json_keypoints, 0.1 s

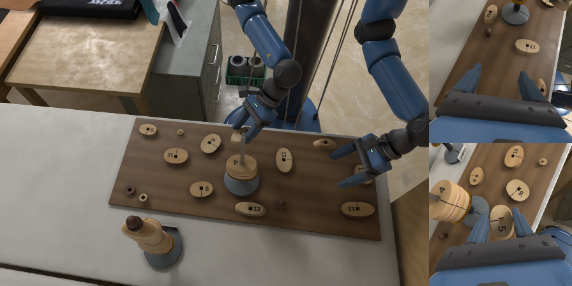R 462 11 95, 57 -30 -76, -57 -81 -11, 50. L 444 307 100, 41 -53 -74, -84 -54 -9, 79. Base. Camera 883 218 891, -39 -29 -88, -50 86 -6
{"right": {"points": [393.6, 47.2, 186.2, 482.4, 39.9, 98.5, 442.1, -16.9, 90.5]}, "left": {"points": [395.1, 370.1, 189.3, 402.7, 280.4, 95.7, 486.2, 333.6, 104.3]}, "base": [0.0, 0.0, 0.000]}

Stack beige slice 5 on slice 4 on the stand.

{"right": {"points": [406.3, 56.6, 217.7, 485.4, 32.4, 125.0, 432.7, -1.9, 111.4]}, "left": {"points": [354.5, 410.5, 171.3, 370.9, 316.5, 83.2, 448.6, 378.2, 87.7]}, "base": [0.1, 0.0, 0.000]}
